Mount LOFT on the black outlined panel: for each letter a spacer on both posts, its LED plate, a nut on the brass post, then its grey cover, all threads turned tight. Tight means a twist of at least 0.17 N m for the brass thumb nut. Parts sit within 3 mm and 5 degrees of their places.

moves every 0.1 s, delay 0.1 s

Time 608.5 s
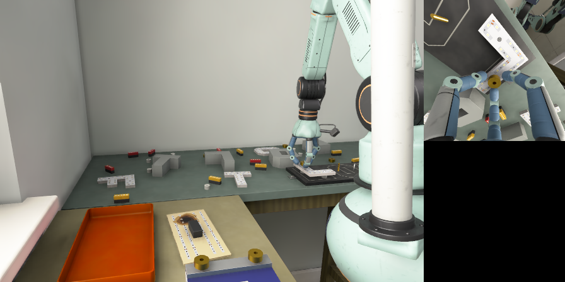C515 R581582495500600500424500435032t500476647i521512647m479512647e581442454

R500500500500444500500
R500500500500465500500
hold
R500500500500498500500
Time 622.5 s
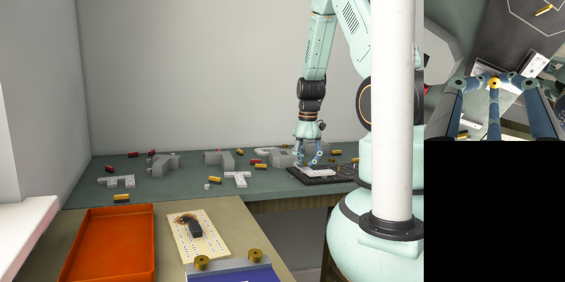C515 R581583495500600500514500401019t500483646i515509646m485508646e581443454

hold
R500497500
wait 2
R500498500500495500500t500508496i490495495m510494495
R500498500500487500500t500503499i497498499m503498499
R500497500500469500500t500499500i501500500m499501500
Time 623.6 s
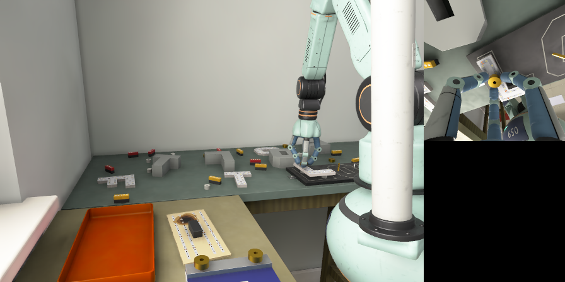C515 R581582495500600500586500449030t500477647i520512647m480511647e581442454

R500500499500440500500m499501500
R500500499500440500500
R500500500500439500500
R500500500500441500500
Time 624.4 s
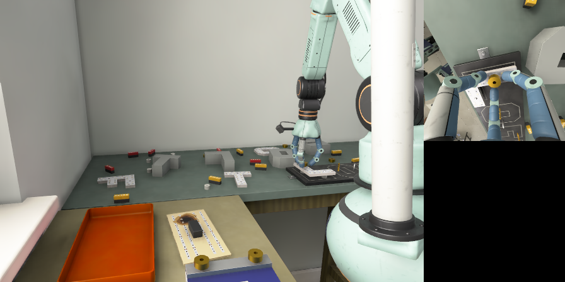C515 R581582495500600500519500598033t500476647i521512647m479512647e581442454

R500500500500439500500
R500500500500441500500
R500500500500441500500
R500500500500441500500
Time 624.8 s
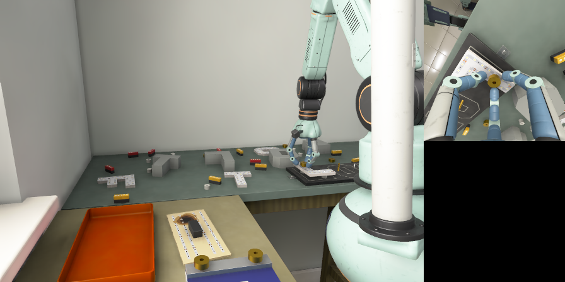C515 R581582495500600500444500583033t500476647i521512647m479512647e581442454

R500500500500441500500
R500500500500440499500
R500500500500439499500
R500500501500440500500
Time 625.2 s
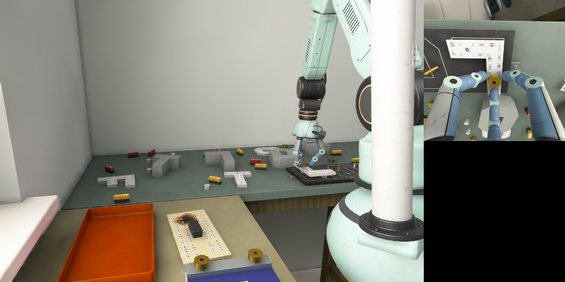C515 R581582495500600500400500509033t500476647i521512647m479512647e581442454

R500500500500439500500
R500500500500440500500
R500500500500441500500
R500500500500441500500
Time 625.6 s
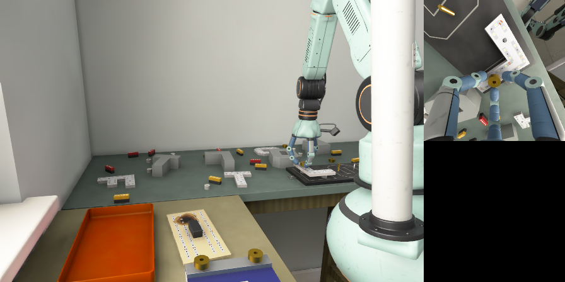C515 R581582495500600500439500420033t500476647i521512647m479512647e581442454

R500500500500443500500
R500500500500464500500
R500500500500488500500
hold
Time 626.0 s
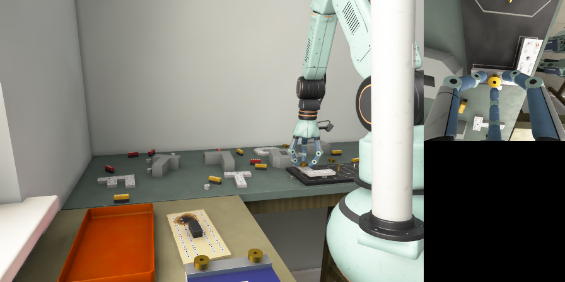C515 R581582495500600500479500402033t500476647i521512647m479512647e581442454

hold
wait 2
R500501500
R500502500
hold
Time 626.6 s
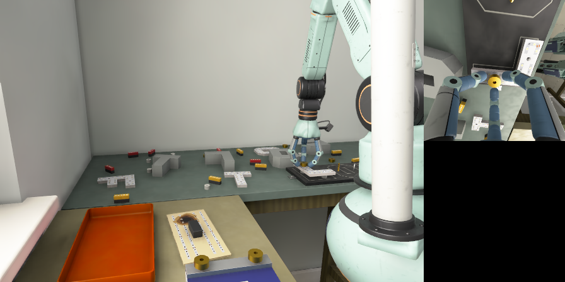C515 R581582495500600500479500402033t500476647i521512647m479512647e581442454

hold
hold
R500500500500501500500t500505500i496497500m505497500
R500500500500502500500
R500500500500503500500t500505500i496497500m505497500
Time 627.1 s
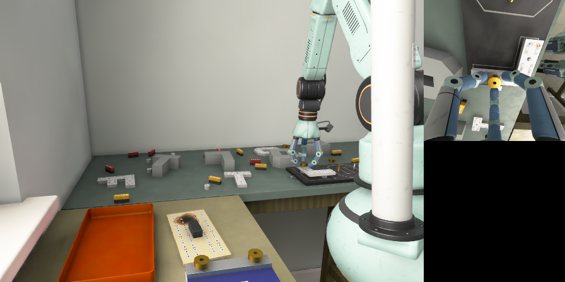C515 R581583495500600500477500403026t500479647i518511647m482510647e581443454

R500500500500506500500t500505500i495497500m506497499
R500500500500514500500t500505500i495497500m506497499
R500500500500524500500t500502499i497498498m504498498
R500500500500538500500t500505497i491496495m508494495
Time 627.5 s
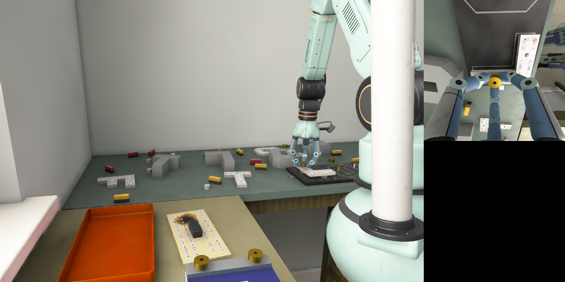C515 R581582495500600500457500410021t500482647i517509648m485510648e581442454

R500500500500551500500t500510495i486494492m513491492
R500500500500556500500t500511495i485493492m514491492
R500500500500557500500
R500500500500557500500m513491493
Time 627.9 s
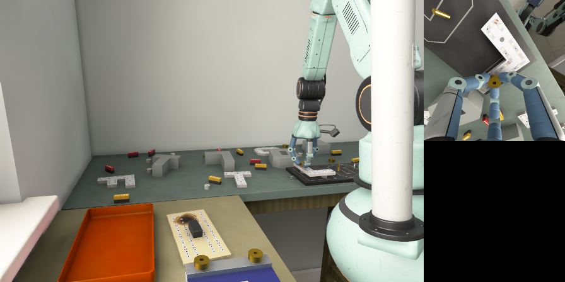C515 R581583495500600500406500467019t500482646i516508646m486509647e581443454

R500499500500559500500
R500499500500558500500i486494493
R500500500500558500500
R500500500500558500500
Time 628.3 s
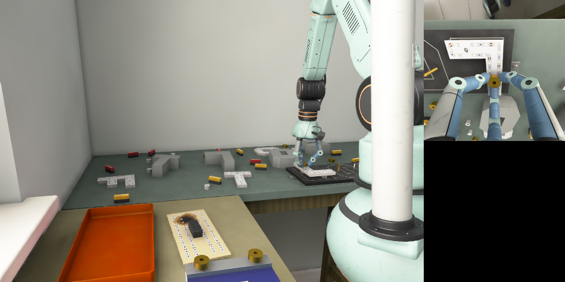C515 R581583495500600500414500551019t500482646i516508646m485508647e581443454

R500499500500558500500
R500499500500558501500
R500500500500559501500
R500499500500558500500
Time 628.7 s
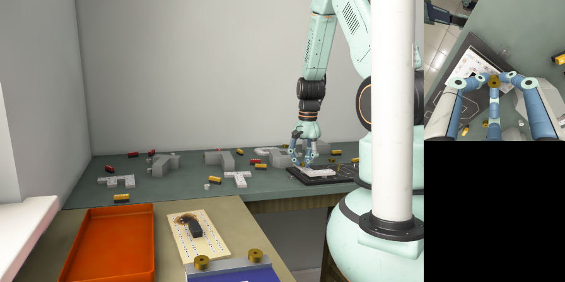C515 R581583495500600500484500599019t500482646i515508646m485508647e581443455

R499499500500558500500
R500500500500558500500
R500499500500559500500
R500499500500558500500
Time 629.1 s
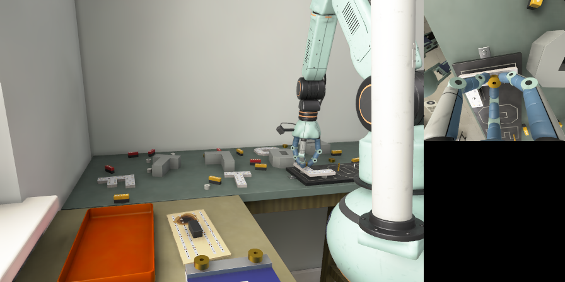C515 R581583495500600500566500576019t500482646i515509646m485508647e581443454

R500499500500557500500
R500499500500557500500
R500499500500558500500
R500499500501557500500
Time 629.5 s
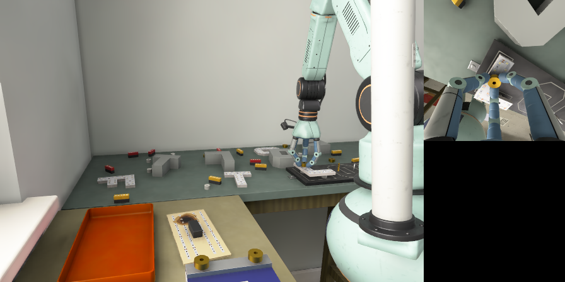C515 R581583495500600500600500500019t500482646i515509646m485508647e581443455

R500499500501558500500
R500499500500558500500
R500499501500554500500
R500499501500534500500
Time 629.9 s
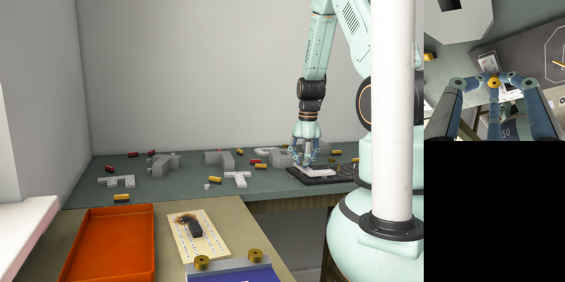C515 R581583495500600500562500421019t500483646i515509646m485508647e581443454

hold
R500499500500502500500
Rt500510495i488492494
hold
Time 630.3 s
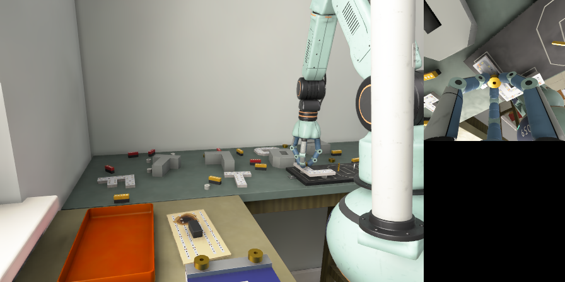C515 R581583495500600500558500418019t500483646i515509647m485508647e581443454

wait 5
R500498501500499500500t500505498i493496497m507496497
R500498501500498500500t500500501i499500500m501500500
R500499500500495500500t500498500i502501500m498501500
R500499500500489500500t500496499i504501499m497502499
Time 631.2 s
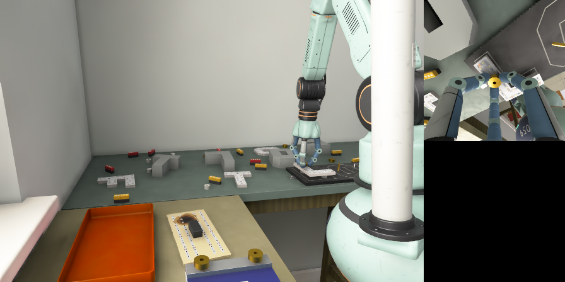C515 R581582495500600500561500421022t500481647i516510647m483509648e581442454

R500500500500471500500t500494499i505502499m494503499
R500500500500454500500m495503499
R500500500500447500500m497502500
R500500500500446500500
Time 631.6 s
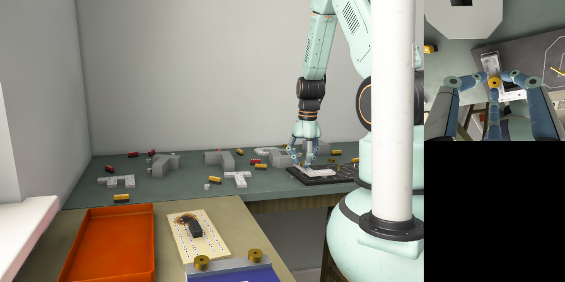C515 R581582495500600500595500468033t500476646i521512646m478512647e581442454

R500500500500447500500
R500500500500446500500m501500500
R500500500500445500500
R500500500500445500500
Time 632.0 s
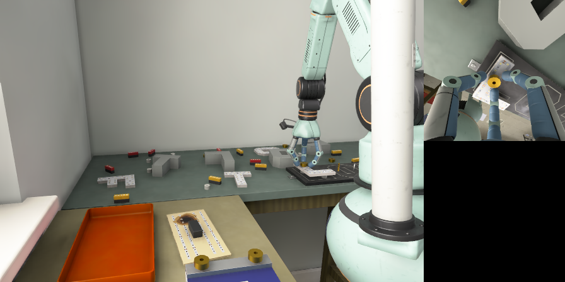C515 R581582495501600500589499546033t500475646i521512646m479512647e581442454

R500500500500445500500
R500500500500446500500
R500500500500445500500
R500500500500445500500
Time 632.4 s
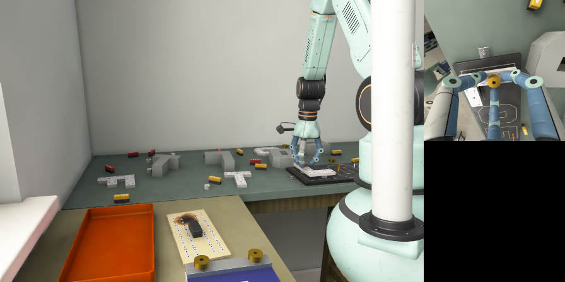C515 R581582495500600500526499596033t500475646i521512646m479512647e581442454

R500500500500445500500
R500500500500446500500
R500500500500446500500
R500500500500446500500
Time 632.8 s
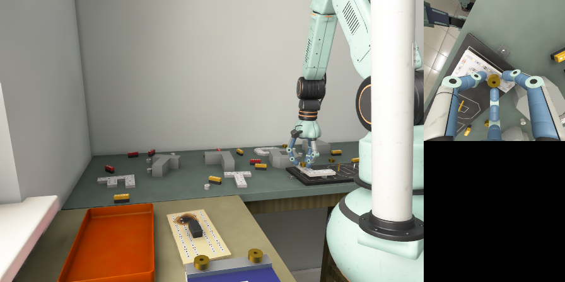C515 R581582495500600501447500585033t500475646i521512646m479512647e581442454

R500500500500446500500
R500500500500449500500
R500500500500468499500
R500500500500489499500
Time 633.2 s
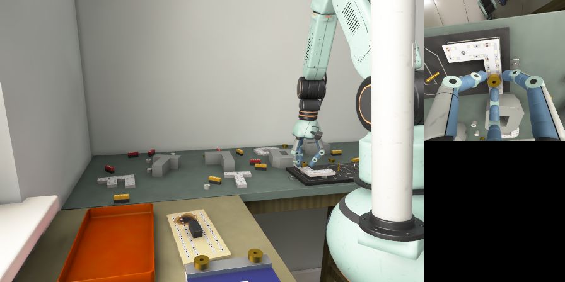C515 R581582495500600500406500534033t500475646i521512646m479512647e581442454

hold
hold
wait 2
R500501500
hold
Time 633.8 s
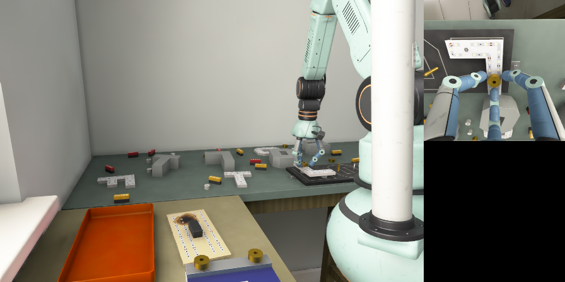C515 R581582495500600500405500532033t500475646i521512646m479512647e581442454

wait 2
R500500499t500504500i496498500m504497500
hold
R500500500t500504500i496498500m504497500
Rt500504500i496498500m505497500
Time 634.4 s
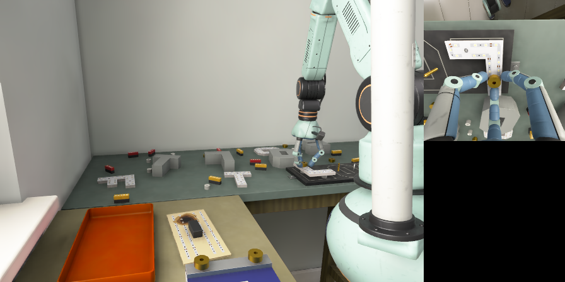C515 R581583495500600500405500532026t500479646i518510646m482510647e581442454

Rt500504500i496498500
Rt500501500i496498500m501500499
Rt500504498i494497497m507496496
Rt500513494i483490490m518490489
Rt500516492i480488487m522488487
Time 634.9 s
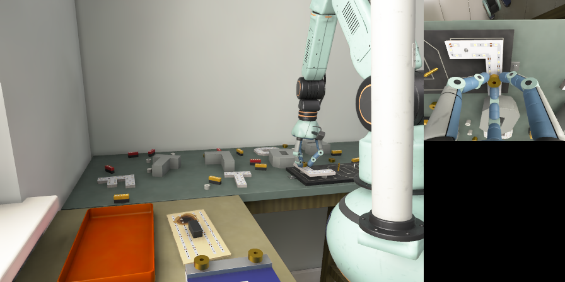C515 R581583495500600500405500532019t500482646i515509646m485508646e581443454

Ri481489488
R500500500500504500500m520489488
R500500500500512500500
R500500499500524500500
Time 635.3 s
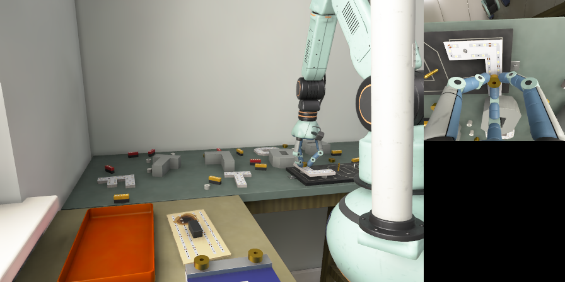C515 R581583495501600500408500540018t500482646i515508646m486509646e581443454

R501500499500537500500
R500500499500545500500
R500500499500548501500t500516492i478489486m521486486
R500500499500548501500t500518490i475487483m524484483
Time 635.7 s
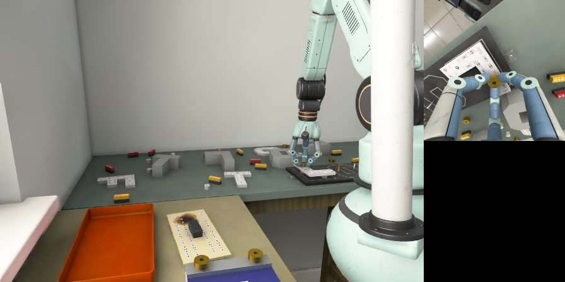C515 R581583495500600500449500586018t500483645i515508646m486509646e581443454

R500500499500548500500t500520489i473486481m526483481
R500500499500546500500
R500499499500540500500t500520489
R500499500500531500500
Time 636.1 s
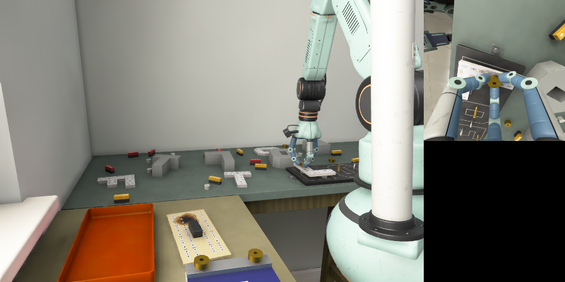C515 R581583495500600500518500598018t500483645i515508646m486509646e581442454

R500500500500523500500
R500500500500516500500t500518491i476487484m523484484
R500499500500512500500t500513493i480490488m518487488
R500499500500510500500
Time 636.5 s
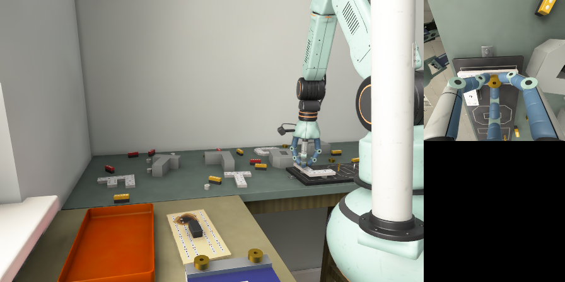C515 R581583495500600500539500592018t500483645i515508646m486509646e581443454

R500500499500510500500t500514493
R500500499500510500500i480491488
R500500499500510500500
R500500500500510500500t500516492i477489486m521485486
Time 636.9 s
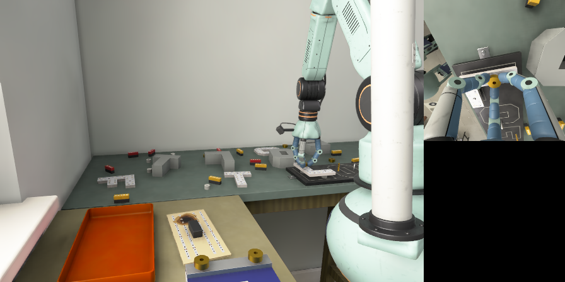C515 R581583495501600500552499585018t500483645i515508646m486509646e581443454

R500499500500510500500t500519490i475488483m523484484
R500499499500510500500t500517491i476489485m522485485
R500500499500510500500t500519490i475488483m523484484
R500500500500510500500t500520489i472486481m525483482
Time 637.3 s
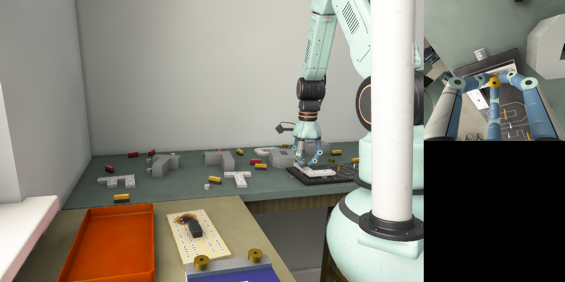C515 R581583495501600500565499576018t500483645i515508646m486508646e581443454

R500499500500510500500
R500499500500510500500
R500500500500510501500i472487481
R500500500500510501500
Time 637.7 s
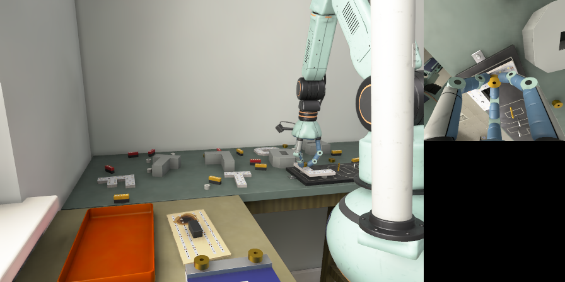C515 R581583495500600500575500566018t500483645i515508646m486508646e581443455

R500499500500510500500
R500499500500510500500
R500500500500510500500
R500500500500510500500
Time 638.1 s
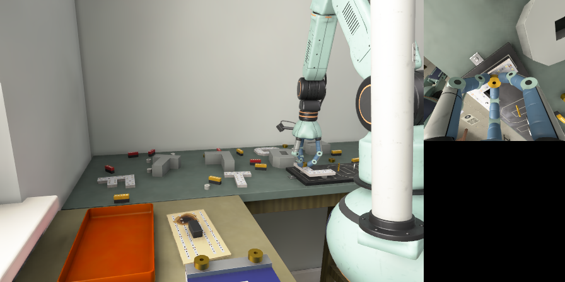C515 R581583495500600500584500554018t500483645i515508646m486509646e581443455

R499499500500510500500
R500499500500510500500m524481482
R500500500500510500500
R500500500500510500500
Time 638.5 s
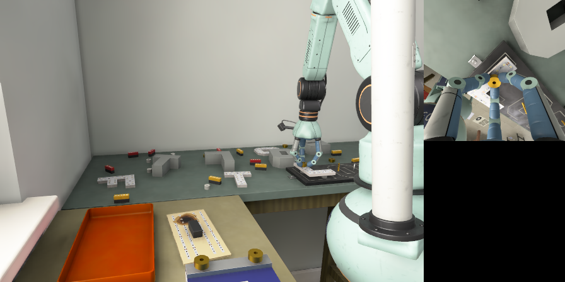C515 R581583495500600500591500541018t500483645i515507646m486509646e581443455

R500499500500510500500
R499499500500510500500
R499500500500510500500i471489481
R500500500500510500500
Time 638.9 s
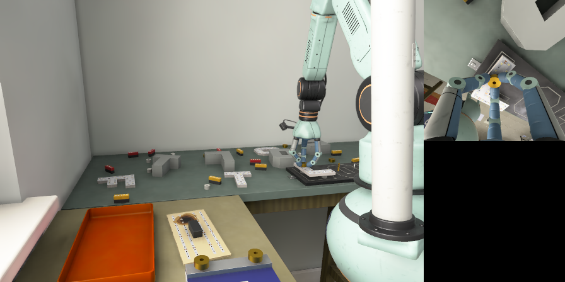C515 R581583495500600500596500527018t500483645i515507646m486509646e581443455

R500499500500511500500
R500499500500509500500
hold
hold
